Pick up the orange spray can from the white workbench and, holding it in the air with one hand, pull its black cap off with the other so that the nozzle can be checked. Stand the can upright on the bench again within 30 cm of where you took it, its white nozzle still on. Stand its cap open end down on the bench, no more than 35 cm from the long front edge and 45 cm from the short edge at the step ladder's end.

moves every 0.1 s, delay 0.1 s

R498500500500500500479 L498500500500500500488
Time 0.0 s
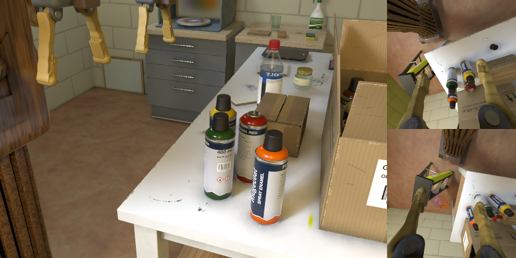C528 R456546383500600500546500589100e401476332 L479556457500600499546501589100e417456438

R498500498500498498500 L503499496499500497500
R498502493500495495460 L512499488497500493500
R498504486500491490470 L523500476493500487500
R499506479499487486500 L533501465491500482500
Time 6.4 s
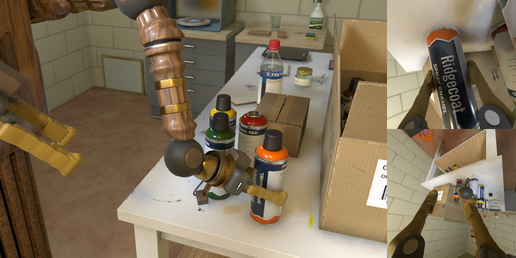C528 R461561352566571525465500594058e368499290 L541616407582550527469499595064e471521425

R497500503 L485475493500501500500
R499500510 L477467488500508499500
R500500520 L468466485500515500500
R504500534 L461471485500522500500
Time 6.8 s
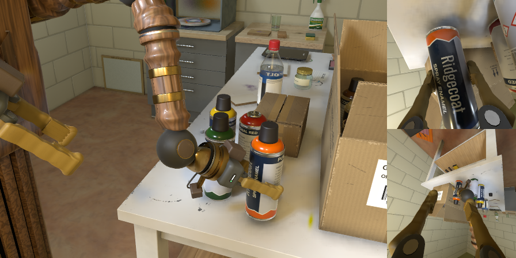C528 R461561353566571525465500594058e369499290 L537609404583550524473499596064e470515424

R507500546500499500500 L456476486500525500500
R509500554e555498526 L452482490500526500500
R510500558e557499530 L449487492500527500500
R510500560500499500500e556501533 L448490497500527500500
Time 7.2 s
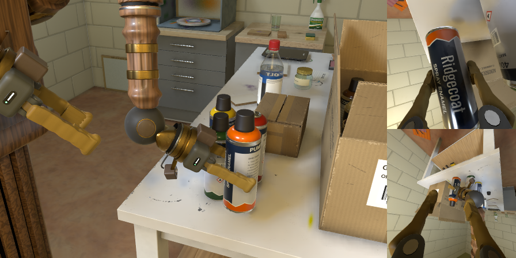C528 R464561368566571525464500593058e384496298 L522601399587550497503499600064e465500425

R510499560e554501538 L447494501500527500500
R510499561e550502540 L448496507500527500500
R510499561500499500500e547502542 L449497512500527500500
R510499561e543503543 L451499518500527500500
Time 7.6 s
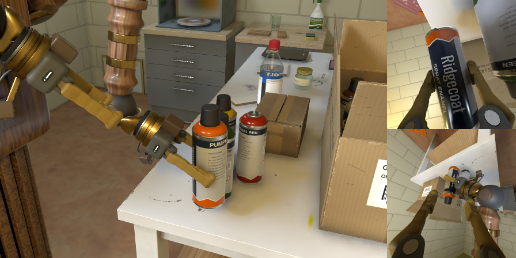C528 R469561387565571526463500593058e400495311 L507599400582550472532499595064e465497427

R510499560e540504545 L453500524500527500500
R510499560500499499500e536506545 L457501531500527500500
R509499558e532507545 L462502536500526500500
R508499554e527508541 L469502539500525500500
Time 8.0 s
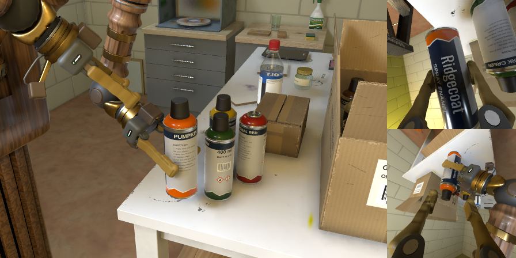C528 R472561403565571526463500593058e410494322 L495599407572550452556499583064e467498430

R507499547500499500500 L475501539500524500500
R505500537 L482501534500520500500
R503499527 L488501527500515500500
R501499516 L492501517500509500500
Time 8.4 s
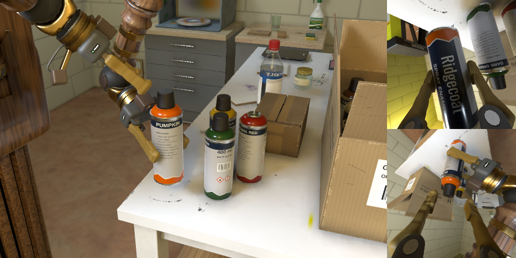C528 R475561418565571526462500592058e418494338 L488600419557550435576499565064e474502439

R499499508 L495500509
hold
hold
hold
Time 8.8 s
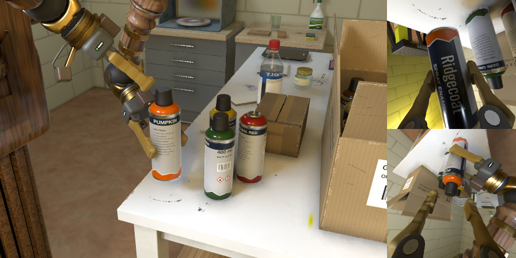C528 R476561420565571527462500592058e418494340 L487600421555550433578499563064e475503441

hold
hold
L497500502
R497500500
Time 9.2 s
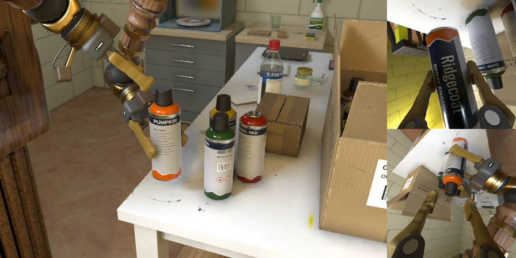C528 R476561420565571527462500592058e418494340 L487600421555550433578499563064e475503441

hold
hold
L497500501
hold
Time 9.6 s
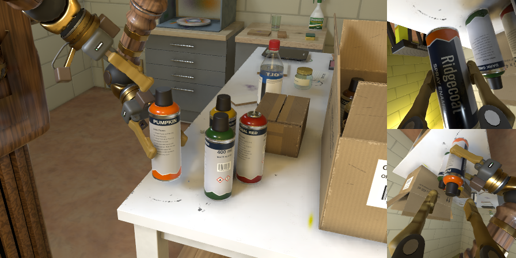C528 R476561420565571527462500592058e418494339 L487600421555550433578499563064e475503441

hold
hold
R505507505
R513516508
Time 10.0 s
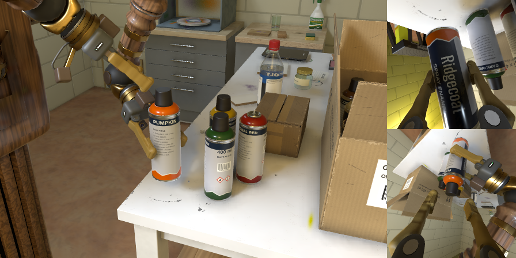C528 R476561420565571527462500592058e418494339 L487600421555550433578499563064e475503441

R520524512
R523527513501499500500
R520524511
R515519509
